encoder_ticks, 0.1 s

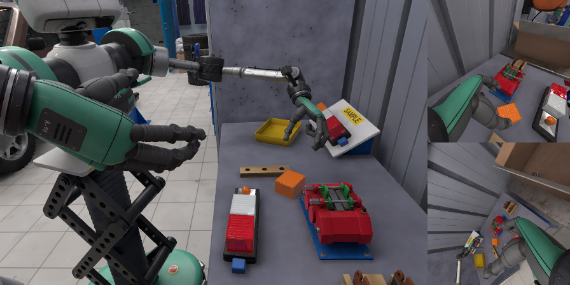R joints 23 62 21 106 105 -82 88, 460 -314 408, 15 98 -14, 78 -20 -60, 96, tips 15 -12 123, 21 106 124, 4 106 125, -13 107 122, -28 104 102. L joints 72 41 -67 64 115 -56 -4, 611 143 148, -27 -60 -75, -91 41 1, 74, tips 15 -2 125, 24 -91 126, 6 -91 125, -10 -41 66, -22 -39 59. Torso joints 303. Base. Camera 634 -587 513, -33 83 -45, 94 34 -8
2311,2758,2283,3251,3246,1115,3045,96,15,-12,123,21,106,124,4,106,125,-13,107,122,-28,104,102,2866,2518,1284,2774,3361,1407,2002,74,15,-2,125,24,-91,126,6,-91,125,-10,-41,66,-22,-39,59,303,0,0,2048

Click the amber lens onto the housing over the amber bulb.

2310,2757,2284,3252,3246,1114,3045,96,15,-12,123,21,106,124,4,106,125,-13,107,122,-28,104,102,2827,2485,1302,2703,3377,1397,1918,74,15,-2,125,24,-92,126,6,-91,125,-10,-41,66,-21,-39,59,303,0,0,2048
